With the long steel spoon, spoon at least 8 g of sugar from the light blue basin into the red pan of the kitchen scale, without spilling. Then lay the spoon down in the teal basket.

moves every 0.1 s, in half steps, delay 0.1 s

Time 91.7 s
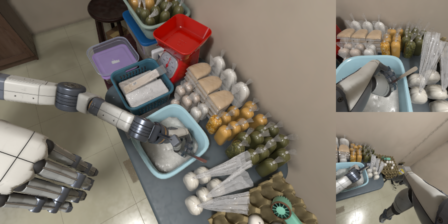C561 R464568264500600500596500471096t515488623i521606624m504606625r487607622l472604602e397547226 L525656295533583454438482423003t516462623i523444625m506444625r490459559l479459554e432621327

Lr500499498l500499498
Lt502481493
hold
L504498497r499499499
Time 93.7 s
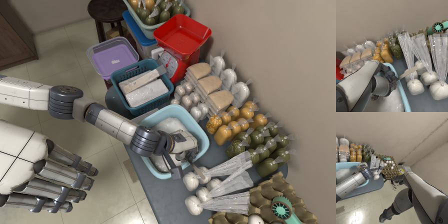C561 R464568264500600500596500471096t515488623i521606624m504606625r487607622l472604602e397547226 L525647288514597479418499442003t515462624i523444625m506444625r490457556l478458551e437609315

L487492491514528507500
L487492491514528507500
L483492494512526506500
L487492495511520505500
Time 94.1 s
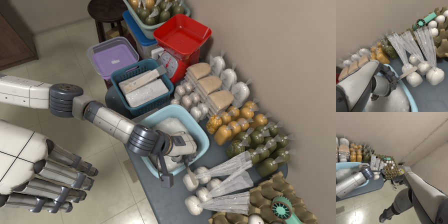C561 R464568264500600500596500471096t515488623i521606624m504606625r487607622l472604602e397547226 L522645286505599487408500461003t515462624i523444625m506444625r490457556l478458551e437609316

L490496497509514505500e501494507
L496498498504508502500e503492508
hold
hold
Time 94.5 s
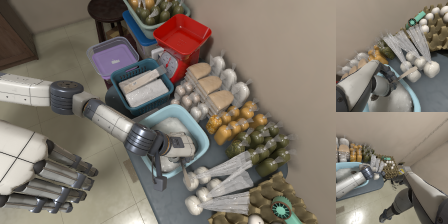C561 R464568264500600500596500471096t515488623i521606624m504606625r487607622l472604602e397547226 L520645286502600492405499470003t515462624i523444625m506444625r490457556l478458551e438608318

hold
hold
hold
L500498500
L499494502t501484493m500508496
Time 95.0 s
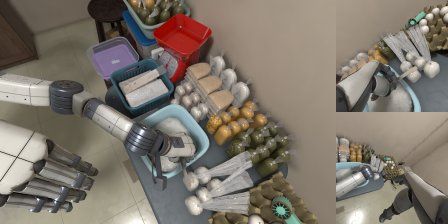C561 R464568264500600500596500471096t515488623i521606624m504606625r487607622l472604602e397547226 L520645286502600491405499469003t515462624i523444625m506444625r490457556l478458551e438608318

L500486504503500499500t501485494i498509497m500507497
L502474510504498497500t501487495
L502462514504496497500i499508497m500506497
L502446521505496498500t501488496m500506497
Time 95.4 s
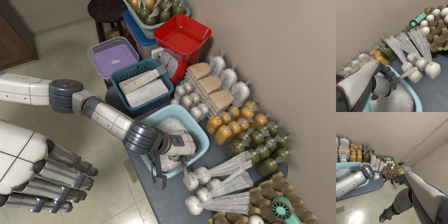C561 R464568264500600500596500471096t515488623i521606624m504606625r487607622l472604602e397547226 L520641287503600493405501469003t515462624i523444625m506444625r490457556l478458551e438607319

L504436527507496499500i499507497
L505430539508494497500t501488496
L504432549506494496500m499505498
L504436563505494496500i499506498
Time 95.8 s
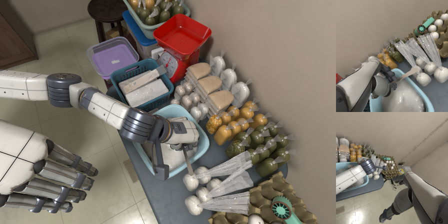C561 R464568264500600500596500471096t515488623i521606624m504606625r487607622l472604602e397547226 L521628293505600498406504466003t515463624i523445624m507444625r490457556l478458551e439600320

L505442574505494494500
L506452584505492496500
L506456589505492496500
L505464592505494496500
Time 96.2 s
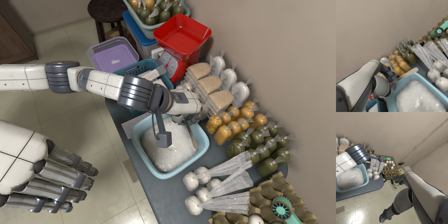C561 R464568264500600500596500471096t515488623i521606624m504606625r487607622l472604602e397547226 L522615309509600501408509461003t515462624i524444625m506444625r490457556l478458551e439596328

L505466595503494495500
L506470598503494495500
L505474595503494495500
L505480595503494495500
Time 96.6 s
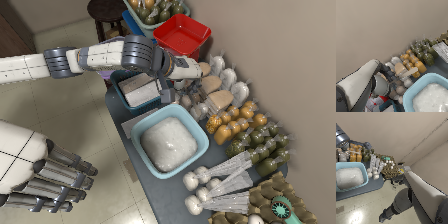C561 R464568264500600500596500471096t515488623i521606624m504606625r487607622l472604602e397547226 L523608330512599504411513457003t515462624i524444625m506444625r490457556l478458551e437593338

L505484595503494495500e487486538
L504488594503496495500
L503492596502496496500
L503498591500496496500
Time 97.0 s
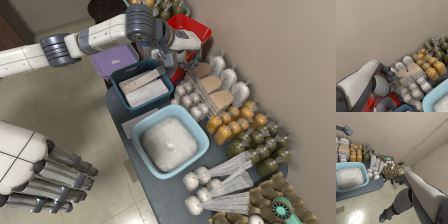C561 R464568264500600500596500471096t515488623i521606624m504606625r487607622l472604602e397547226 L524604351516599506413517454003t515462624i524444625m506444625r490457556l478458551e434591346

L503504587501496494500
L502508580501496489500t502489496m500506497
L501510572499496484500
L498510562496496478500
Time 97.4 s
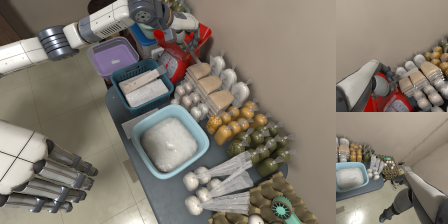C561 R464568264500600500596500471096t515488623i521606624m504606625r487607622l472604602e397547226 L524605370520598507415521451003t515462624i524444625m506444625r490457556l478458551e432590352

L494510546494494472500
L493510528494494468500
L491510518494494463500
L490508511494494463500
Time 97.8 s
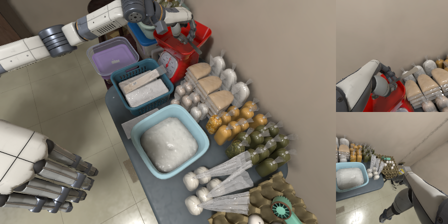C561 R464568264500600500596500471096t515488623i521606624m504606625r487607622l472604602e397547226 L524606381540592505423536447003t515462624i524444625m507444625r490457556l478458551e424598363

L490506506493492465500e450516542
L489506503492492467500
L488508505493490465500
L490508506493488465500
